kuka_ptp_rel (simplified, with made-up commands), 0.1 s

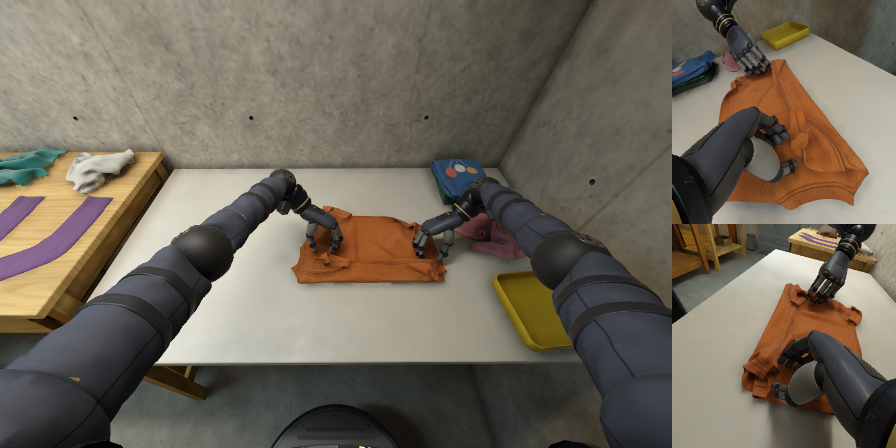R joints 64 27 -76 25 117 -93 -85, 545 -271 33, -43 5 -90, 8 100 1, 30, tips 15 24 124, 21 69 125, 4 70 125, -12 70 122, -28 72 109. L joints 63 1 -60 22 96 -83 -73, 574 34 32, -36 0 -93, -1 100 0, 30, tips 15 -24 124, 21 -69 125, 4 -70 125, -13 -70 122, -28 -71 110. Torso joints 719. Base. Head 0 49. Camera 129 -1 648, 66 0 -75, 0 -100 0

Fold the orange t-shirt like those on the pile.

R: PTP_REL {A1 -0.15, A2 0.96, A3 0.42, A4 1.91, A5 -0.32, A6 1.85, A7 -0.45}
L: PTP_REL {A1 -0.48, A2 1.19, A3 -0.07, A4 2.92, A5 -0.57, A6 1.56, A7 0.51}
